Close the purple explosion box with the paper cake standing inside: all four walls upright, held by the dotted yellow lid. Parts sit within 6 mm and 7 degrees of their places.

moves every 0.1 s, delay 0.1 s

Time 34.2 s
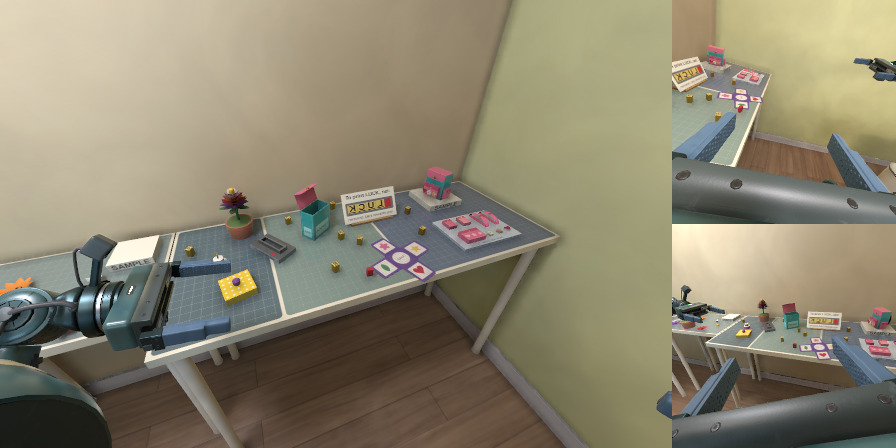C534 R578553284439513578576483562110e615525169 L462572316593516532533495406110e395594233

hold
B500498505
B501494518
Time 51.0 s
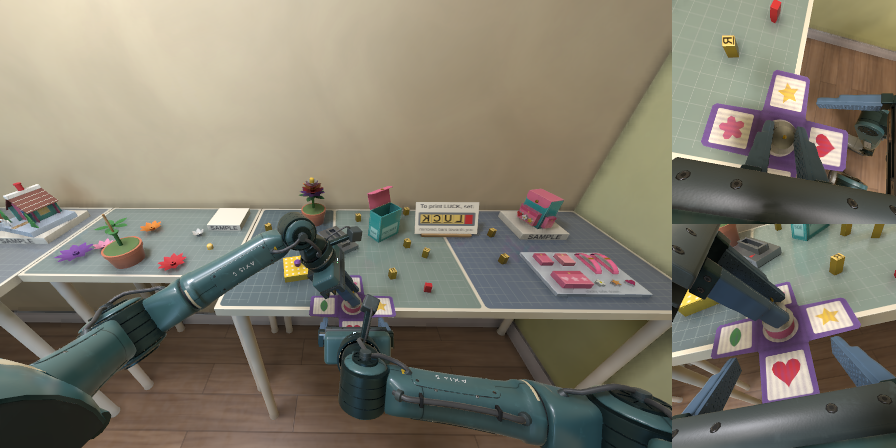C534 R510619337500554584600500500110e583584277 L514613347555584499498500400025e422585309

R501515496518500500500 L500505500500500501500
R502513497518500500500
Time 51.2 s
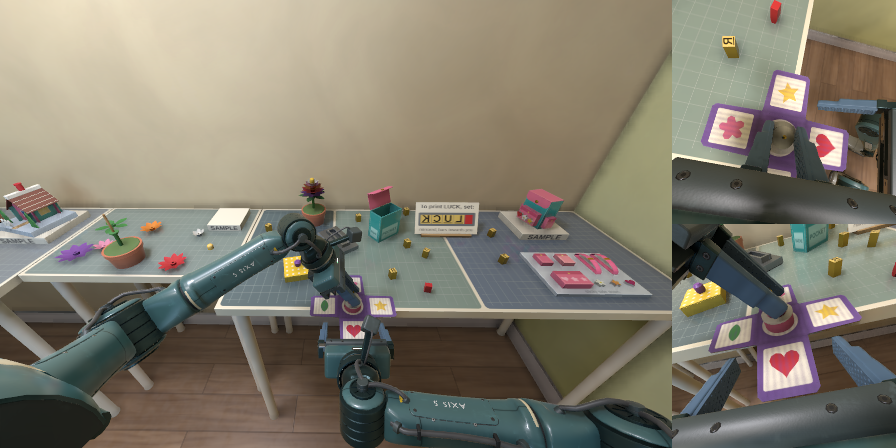C534 R510622336500543590600500500110e583587275 L514613347555583499498500400025e422585309

R505511497518500499500
R511507498519500499500
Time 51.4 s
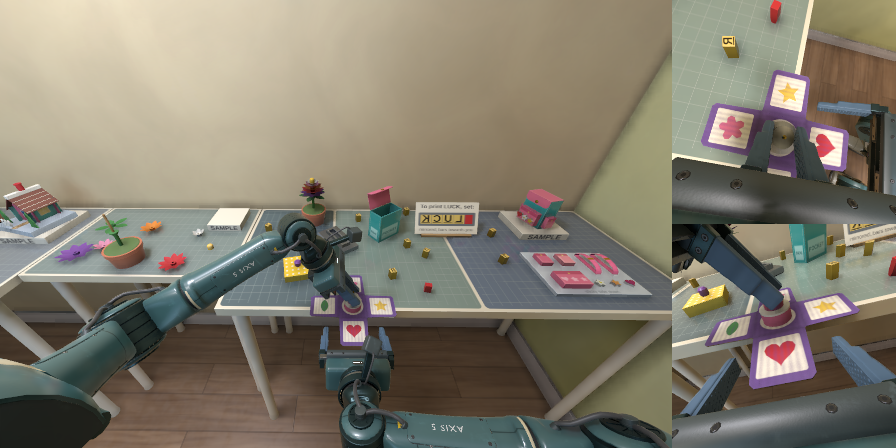C534 R510625336500531595600500500110e583590272 L514613347555583499498500400025e422585309

R519504500519500500500
R523501501517500500500
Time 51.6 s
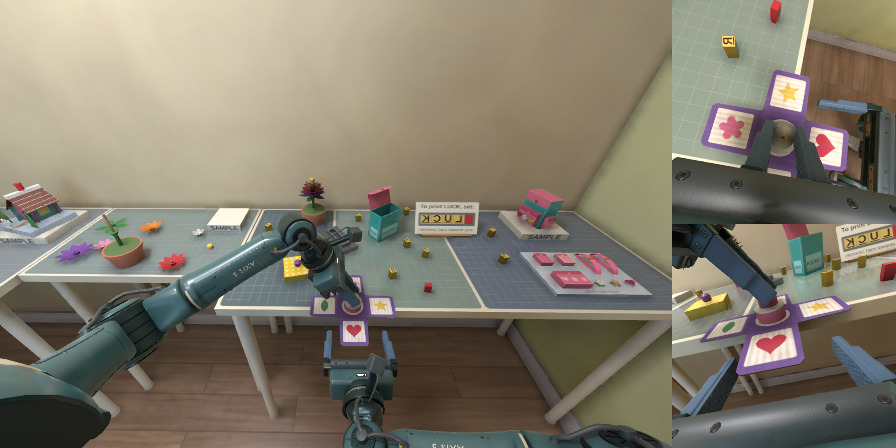C534 R513626335500517598600499500110e583593270 L514613347555583499498500400025e422585309

R521501501515500500500
R513500501509500500500
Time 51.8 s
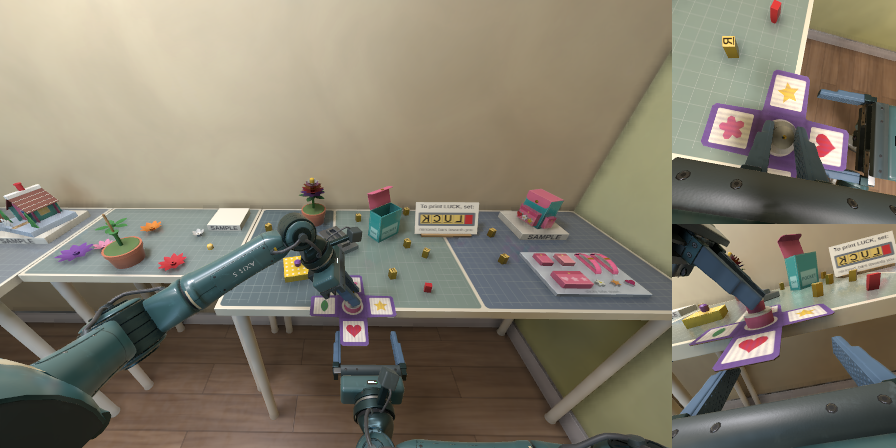C534 R518626335500506600600500500110e585593268 L514613347555583499498500400025e422585309

hold
R501499501
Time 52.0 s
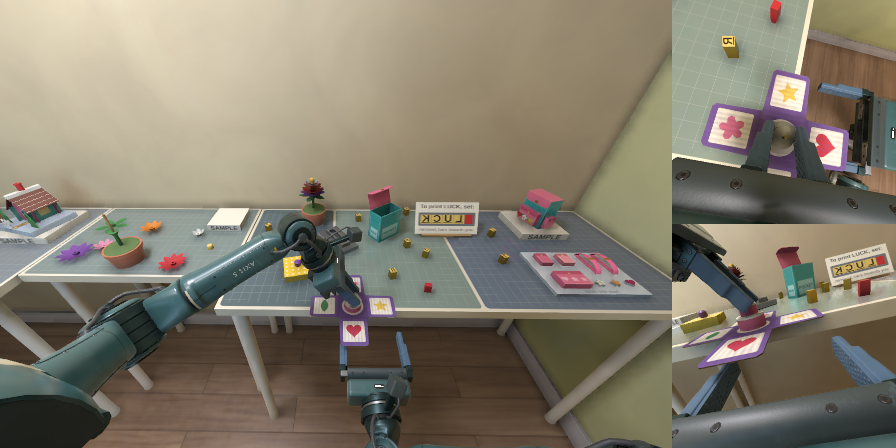C534 R520626335500500600600500500110e586594267 L514613347555583499498500400025e422585309

R500500501500500500500
hold
R500498501
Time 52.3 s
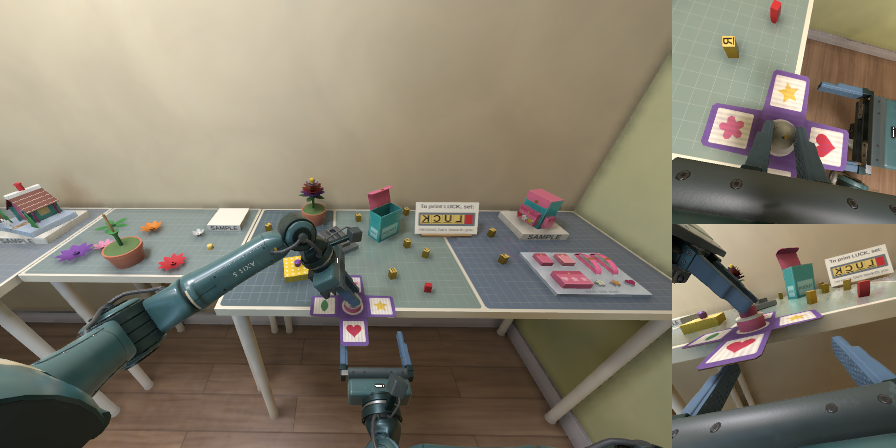C534 R520626335500500600600500500110e587594267 L514613347555584499498500400025e422585309

R500487502
R500474505
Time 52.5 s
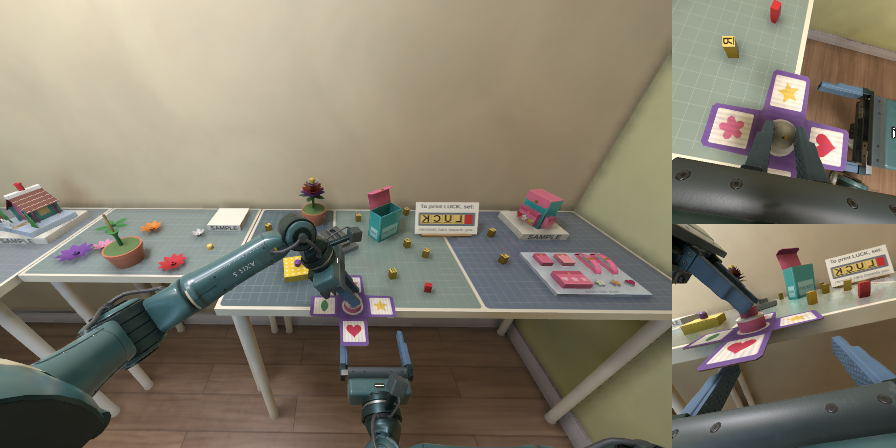C534 R520626336500500600600500500110e587594267 L514613347555584499498500400025e422585309

R500467510
R500468512501500500500e506485511
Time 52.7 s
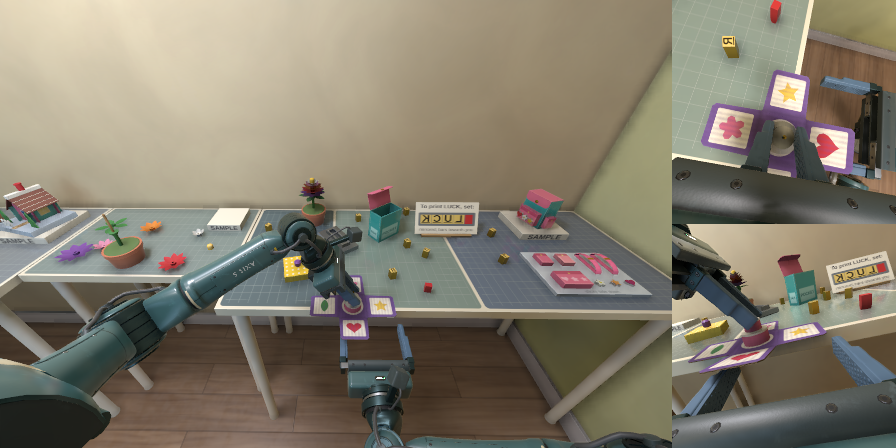C534 R520620337500501600600500500110e588592268 L514613347555584499498500400025e422585309

R496476510 Le502504498
R491488505
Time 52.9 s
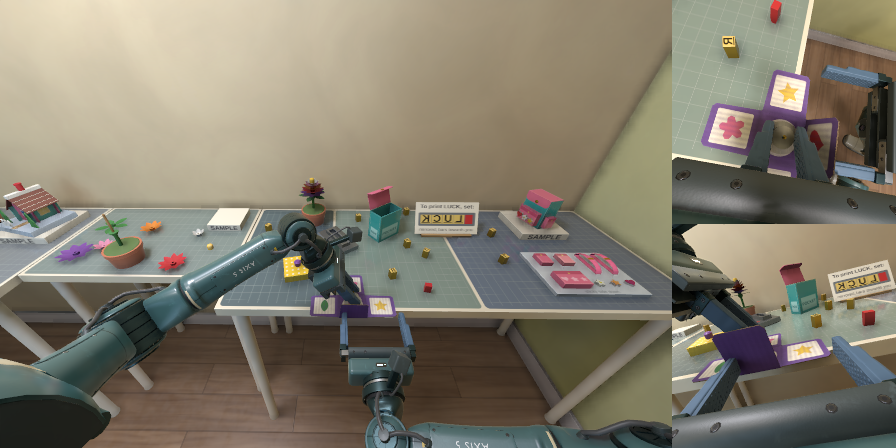C534 R520613339500500600600500500110e590589270 L514613347555584499498500400025e422585309

R485499502
R481505501
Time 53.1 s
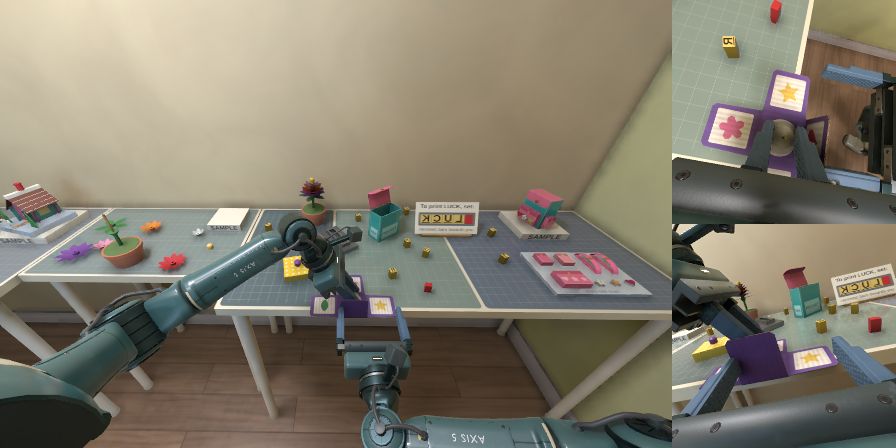C534 R518611340500499600600500500110e589588272 L514613347555584499498500400025e422585308

R483515498
R488524496
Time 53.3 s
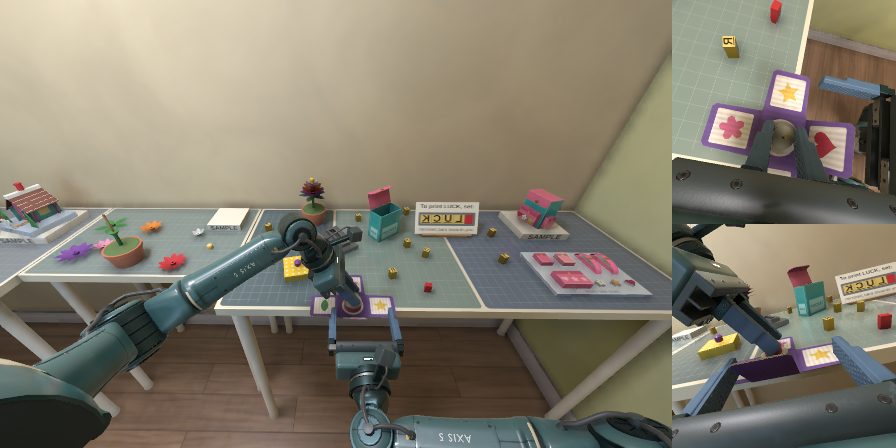C534 R513613340500499600600500500110e585589272 L514613347555584499498500400025e423585308

R492527496
R493524499
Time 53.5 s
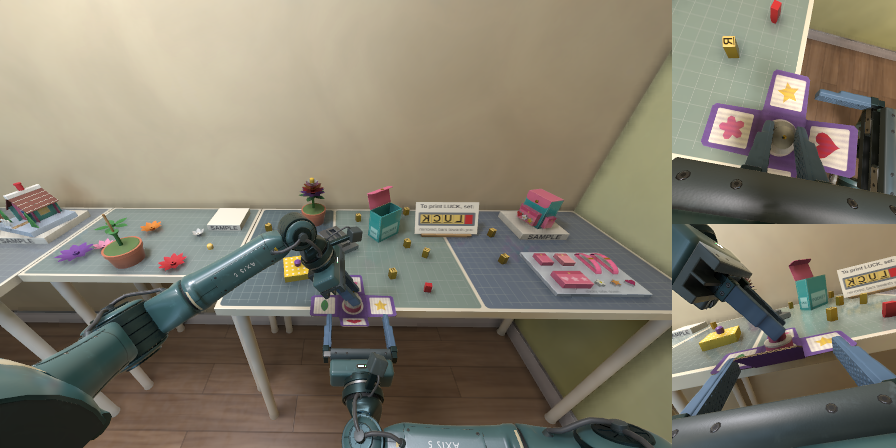C534 R511618339500499600600500500110e582592271 L514613347555584499498500400025e422585308

R496516507
R498508513
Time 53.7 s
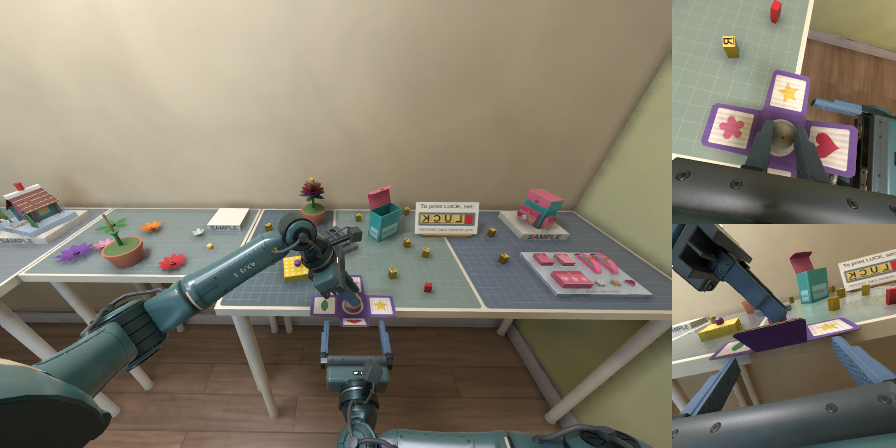C534 R510622339500499600600500500110e579594270 L514613347555584499498500400025e423585308

R500502511
hold
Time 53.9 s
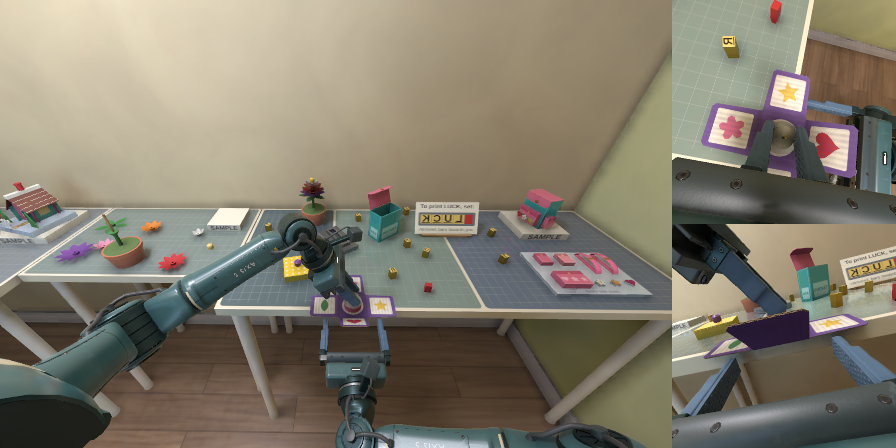C534 R510623342500499600600500500110e577594271 L514613347555584499498500400025e423585308

hold
hold
R500494502499500500500
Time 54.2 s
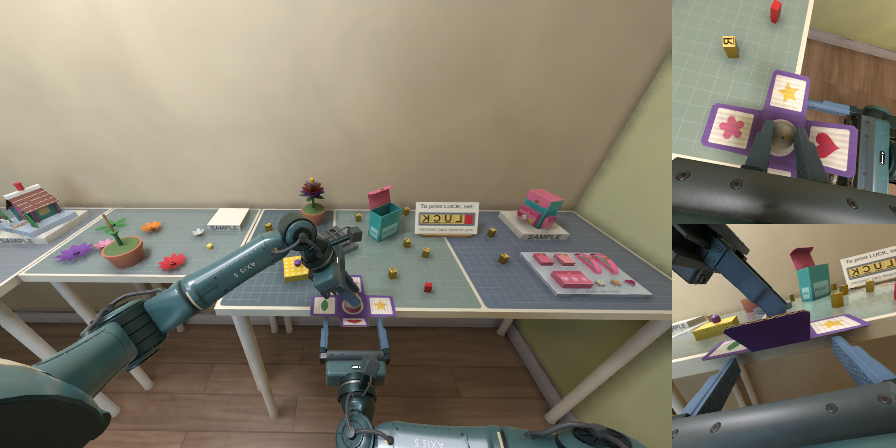C534 R510623342500499600600500500110e577594271 L514613347555584499498500400025e423585308

R501487504
R501482504499500500500e506491507
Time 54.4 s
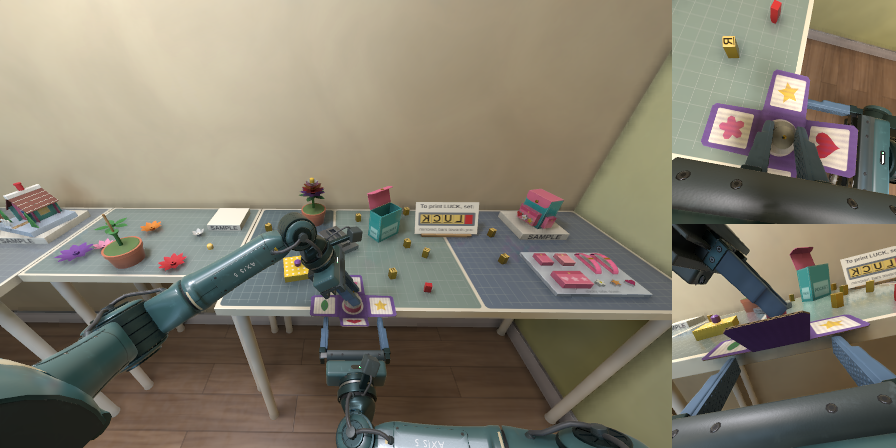C534 R510623342500500600600500500110e578594271 L514613347555584499498500400025e423585308

R500481504e505490507
R500487510 L499505499
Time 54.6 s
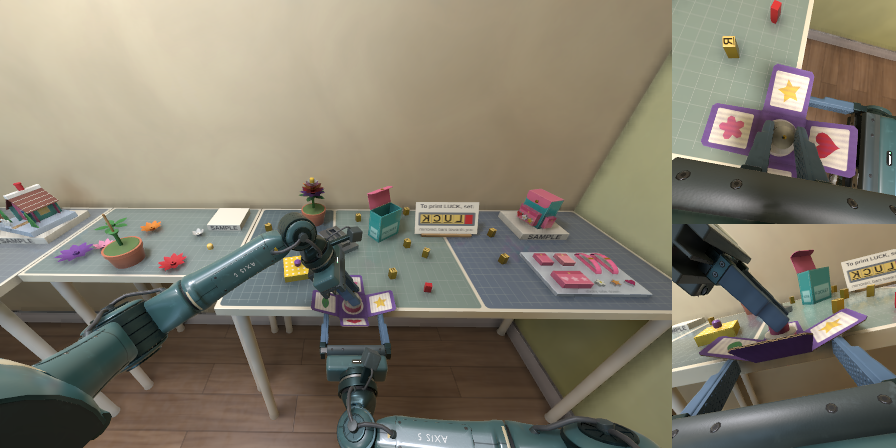C534 R510619343500501600600500500110e579592272 L514613347555584499498500400025e423585308

R500495517
R500501526
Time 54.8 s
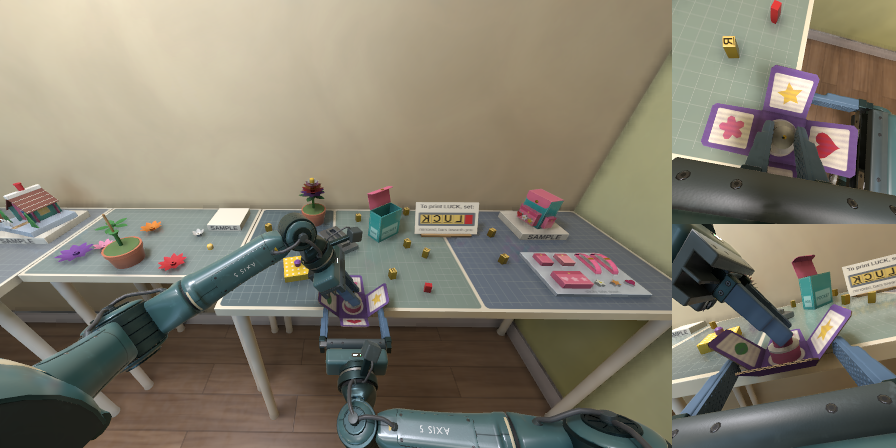C534 R510616345499501600600500501110e579591274 L514613347555583499498500400025e422585308

R500502531
R500502529
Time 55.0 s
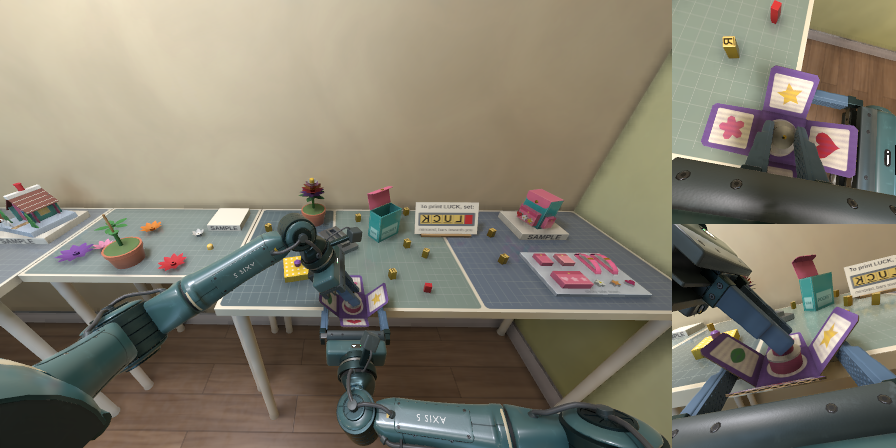C534 R510616350500500600600500500110e578590275 L514613347555583499498501400025e422585308

R500501523
R500501517
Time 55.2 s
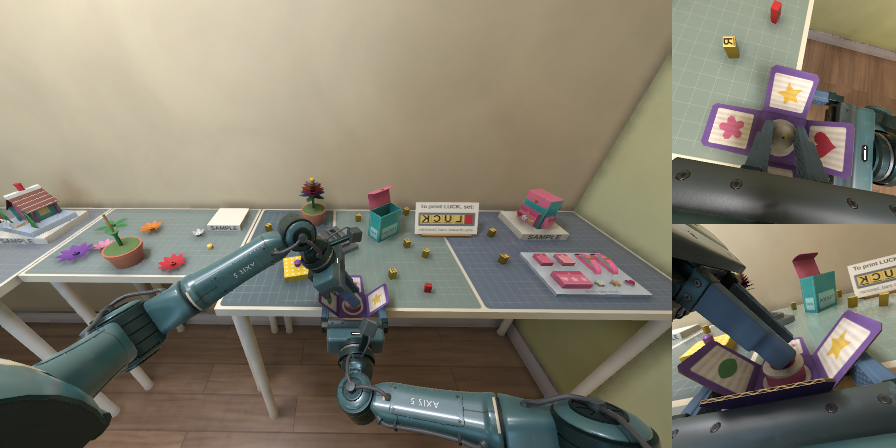C534 R510617356500500600600500500110e576589276 L514613347555583499498501400025e422585308

R501502513
hold
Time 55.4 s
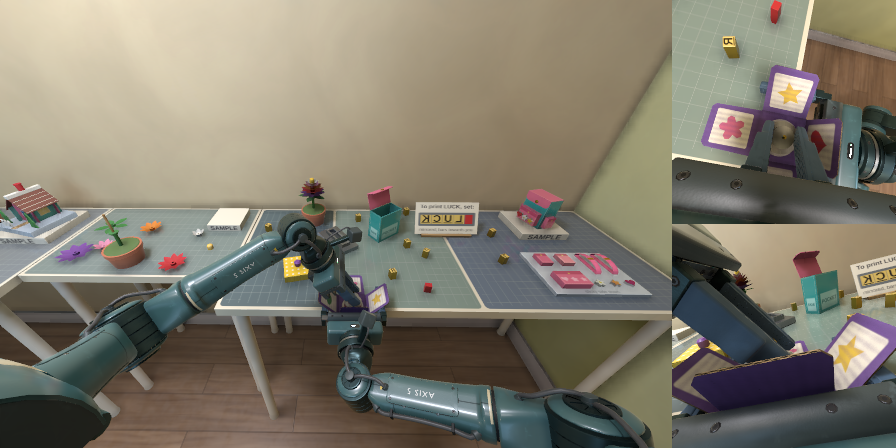C534 R510617359500500600600500500110e574588277 L514613347555583499498501400025e422585308

R500501503
hold
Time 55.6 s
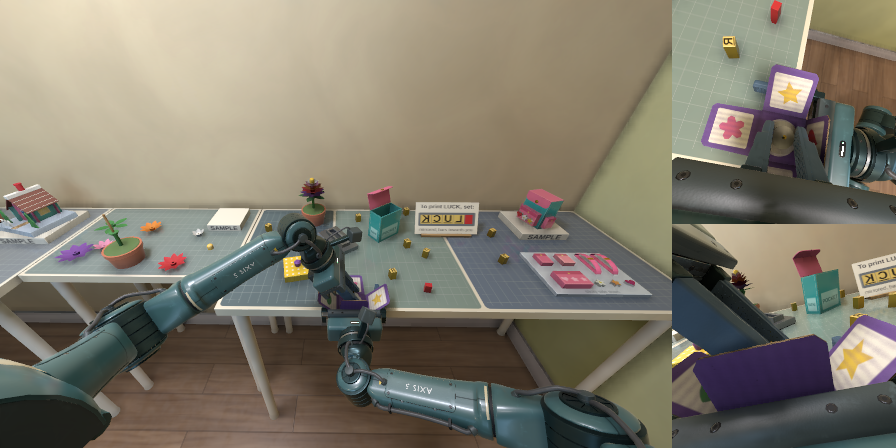C534 R510617361500500600600500500110e574588278 L514613347555583499498501400025e422585308

hold
hold
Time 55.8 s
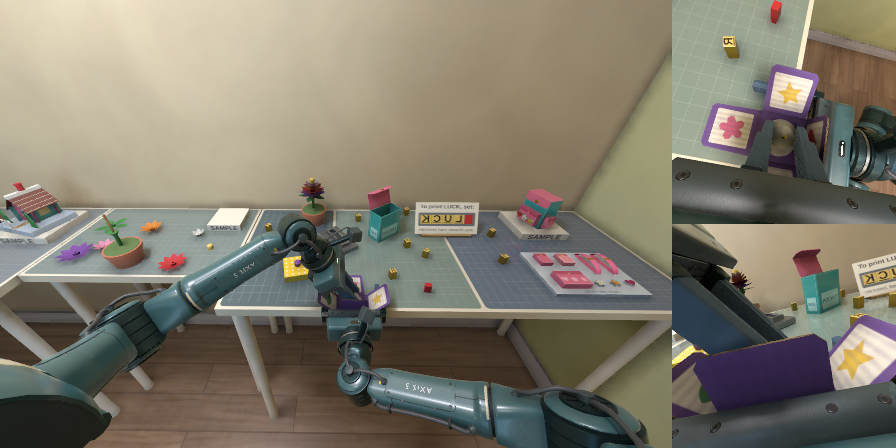C534 R510617361500500600600500500110e573588278 L514613347555583499498501400025e422585308

R500501500500500500490
R500501500500500500490
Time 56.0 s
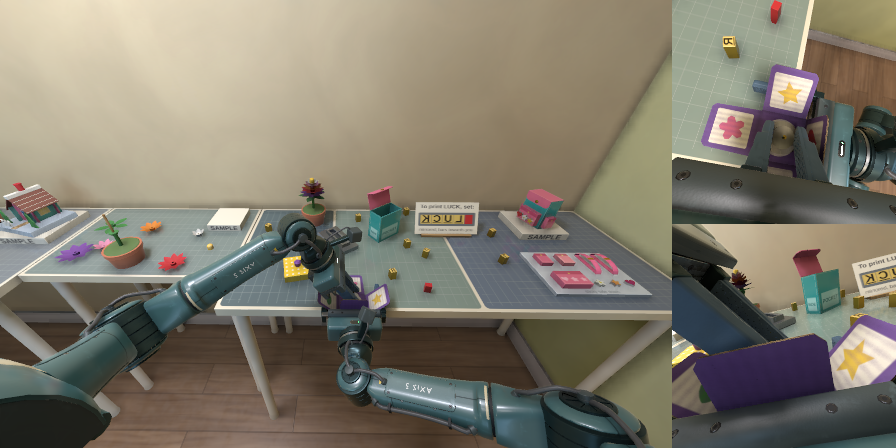C534 R510617361500500600600500500109e573588278 L514613347555583499498501400025e422585308

R500502500499500500460
hold
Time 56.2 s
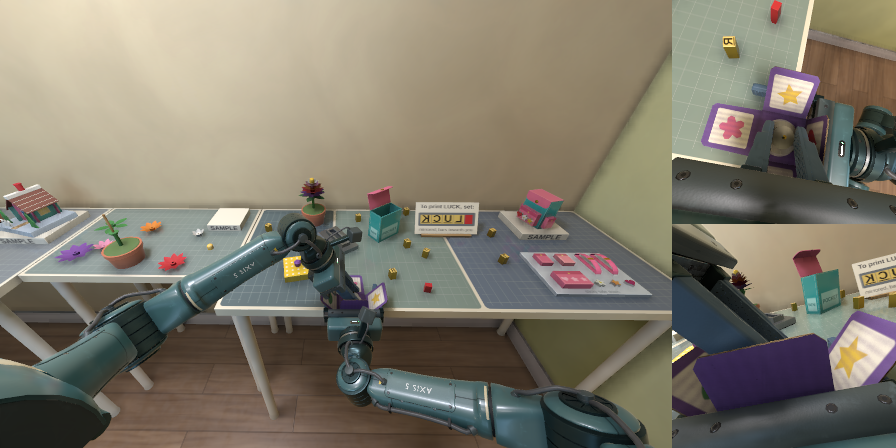C534 R510617361500500600600500500096e573588278 L514613347555583500498501400025e422585308

hold
hold
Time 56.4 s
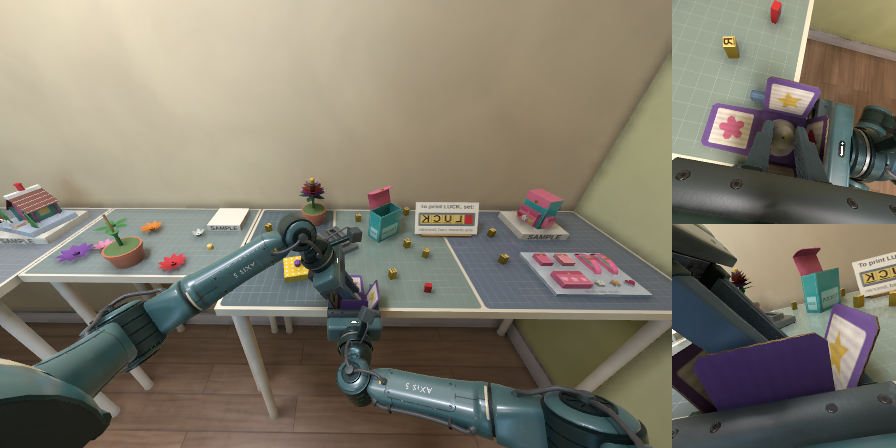C534 R510617361500501600600500500078e574588278 L514613347555583500498501400025e422585308

hold
R500500501500500500497
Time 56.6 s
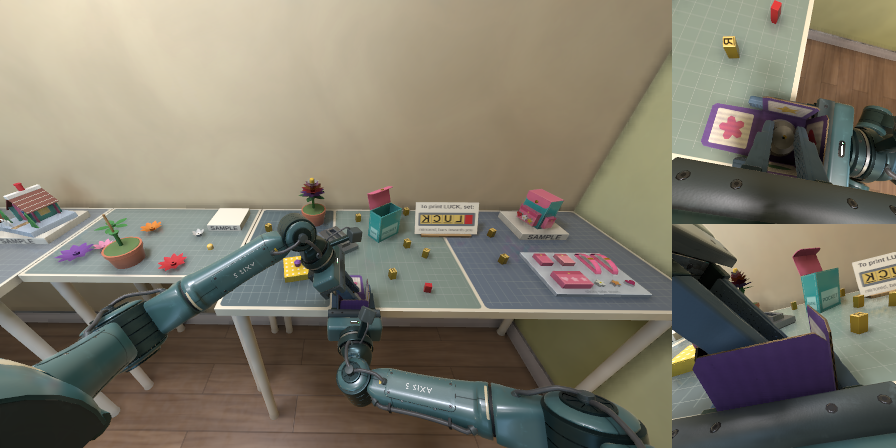C534 R510617361500501600600500500067e574588278 L514613347555583500498501400025e422585308

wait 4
L499504499499500501510
L499502499499500501505
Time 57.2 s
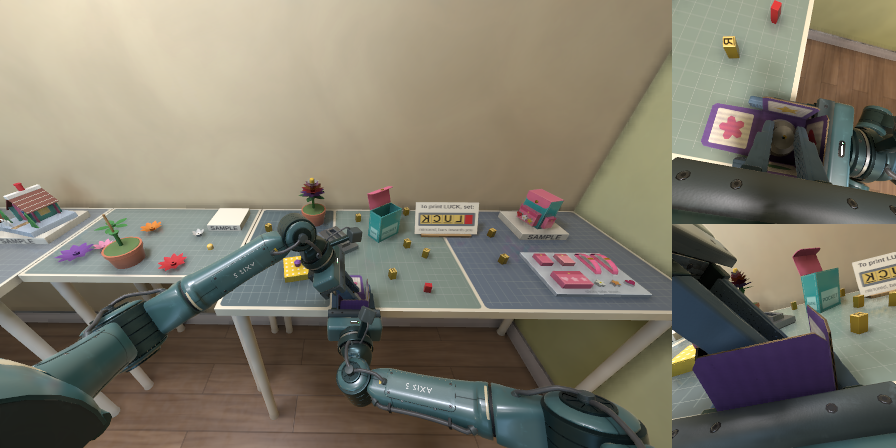C534 R510617361500501600600500500067e574588278 L514613347555583500498501400025e422585308

L500500499
L501494500
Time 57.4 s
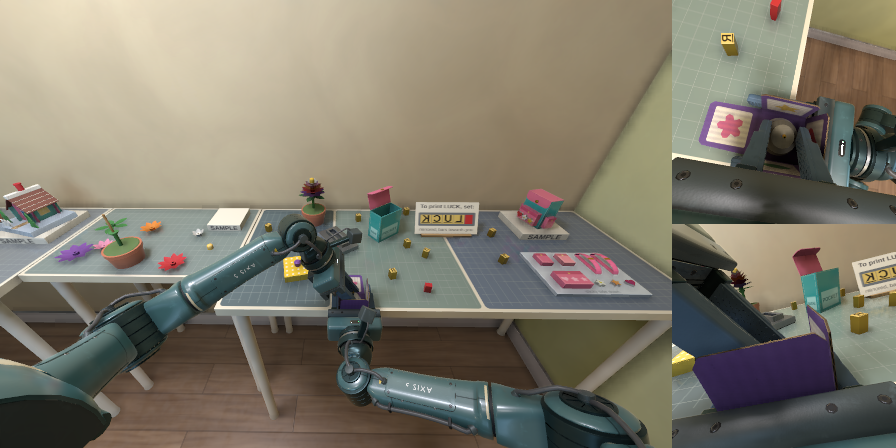C534 R510617361500501600600500500066e574588278 L513614347554584499498500400030e422585308

L500485500
L500475500
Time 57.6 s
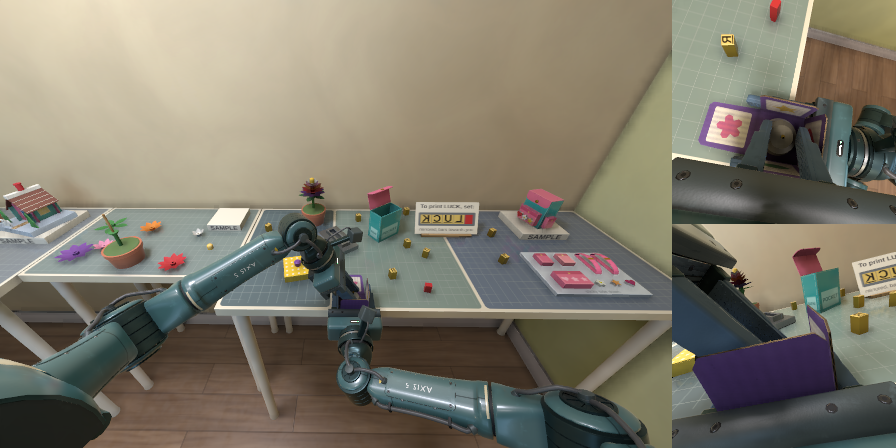C534 R510617361500501600600500500066e574588278 L514613347554584499498500400030e423585308

L500469500
R500500499 L500471500
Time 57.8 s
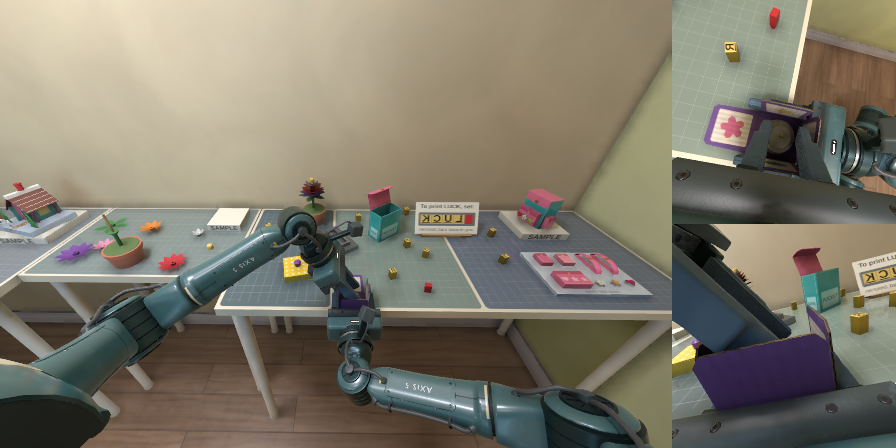C534 R510617361500501600600500500066e574588278 L514608347554584499498500400030e423583310

R500499495 L497479502500498499500
R500497489 L493488505500496498500
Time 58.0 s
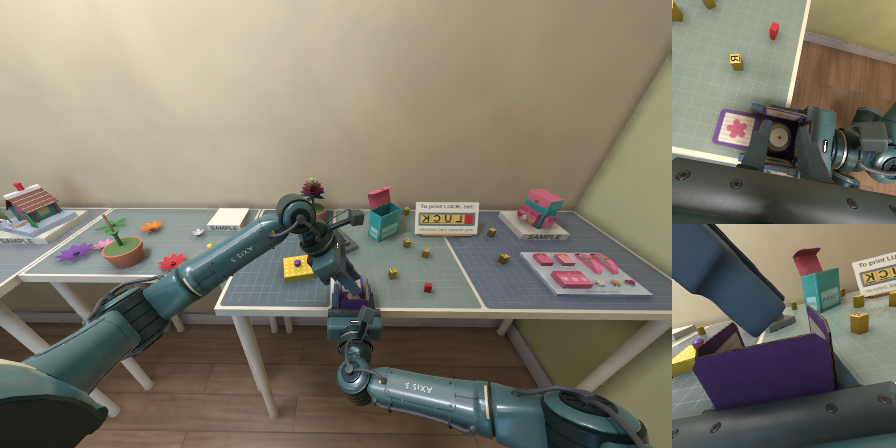C534 R510617361500501600600500500066e573588278 L514602347554584499498500400030e423581312

R500497478e509501497 L483495512501492497500
R499498470 L473499519501489496500
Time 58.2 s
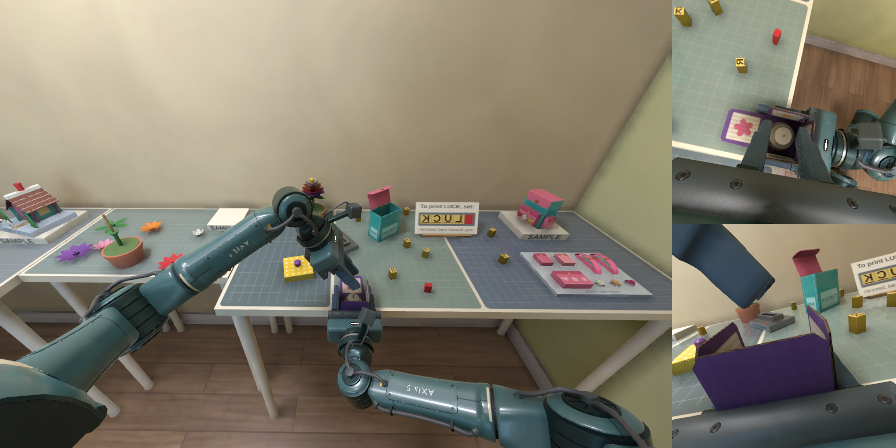C534 R510617359500501600600500500066e575588277 L512599348555583500501500400030e422580312

R500499468 L464503524501488495500
R500500471 L459505528501487495500
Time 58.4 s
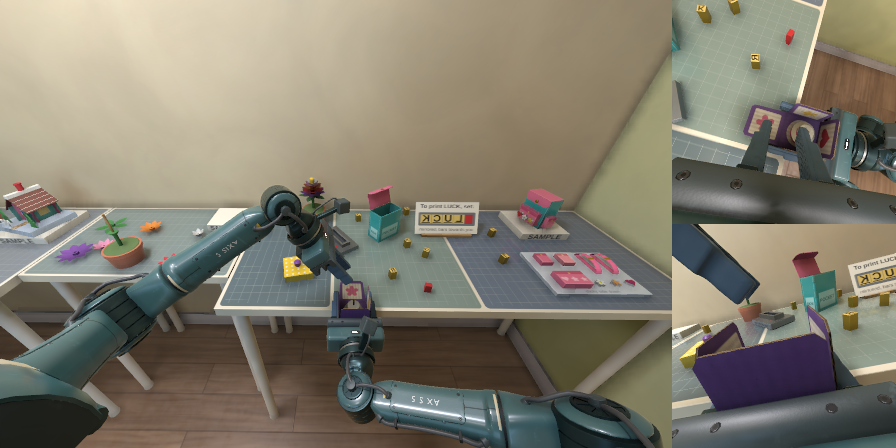C534 R510616353500501600600500500066e577589276 L507598352557582506509501400030e417580310

R501503480 L456507530502487495500e473501481
R499508489499500500500 L455507530502487495500
